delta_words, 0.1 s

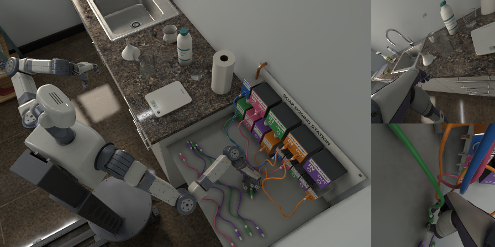R 270 1364 393, -3 65 -76, 100 0 -4, 15, tips 14 25 124, 15 68 125, 6 43 74, -10 40 66, -21 39 59. L -526 1104 903, 0 100 0, -46 0 -89, 96, tips 15 12 123, 21 -106 124, 4 -106 125, -13 -107 122, -28 -104 102. Base. Camera 1375, -4 87 50, 100 4 0

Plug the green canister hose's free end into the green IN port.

R down 1 close 1t501503499i501499499m500500500r500500500l500500500 L right 0 B500500500
